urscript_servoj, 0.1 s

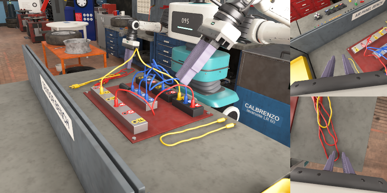R joints 113 137 -112 139 75 -88 0, 204 -460 906, 20 1 -98, 6 -100 0, 26. L joints 110 85 -85 109 99 -78 2, 482 384 1133, 51 -23 -83, -41 -91 0, 30. Torso joints 386. Base. Camera 890 836 1342, -49 -77 -41, -85 53 1
servoj([1.9781, 2.3962, -1.9570, 2.4294, 1.3015, -1.5303, 0.0063]) # right
rq_move(203) # right
servoj([1.9225, 1.4830, -1.4883, 1.9052, 1.7308, -1.3678, 0.0297]) # left
rq_move(196) # left
set_torso([0.386])
set_base([0.000, 0.000, 0.0000])

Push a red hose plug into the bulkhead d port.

servoj([1.9279, 2.3882, -1.9770, 2.4161, 1.2841, -1.4629, 0.0040]) # right
set_base([0.000, 0.000, -0.0001])
